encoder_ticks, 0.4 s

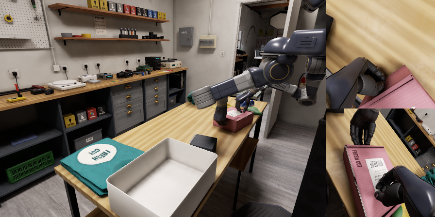R joints 62 41 -89 112 47 -75 -6, 406 -107 897, -6 -5 -100, 66 75 -8, 4, tips 15 37 124, 21 56 125, 4 56 125, -13 57 121, -28 58 109. L joints 44 64 -102 101 65 -76 159, 416 77 857, 9 -70 -71, 9 -70 71, 0, tips 14 -45 123, 21 -54 126, 4 -50 125, -12 -51 122, -27 -53 109. Torso joints 615. Base. Camera -311 983 1336, 80 -50 -33, -53 -85 -1
2748,2510,1039,3328,2579,1190,1983,4,15,37,124,21,56,125,4,56,125,-13,57,121,-28,58,109,2544,2776,883,3194,2784,1178,3853,0,14,-45,123,21,-54,126,4,-50,125,-12,-51,122,-27,-53,109,615,0,0,2048

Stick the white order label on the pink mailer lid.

2637,2491,1055,3317,2513,1183,2067,5,16,37,124,21,57,126,3,57,125,-13,57,121,-28,58,109,2543,2775,884,3193,2785,1178,3852,0,14,-45,122,21,-52,125,4,-49,125,-12,-52,122,-27,-53,109,615,0,0,2048
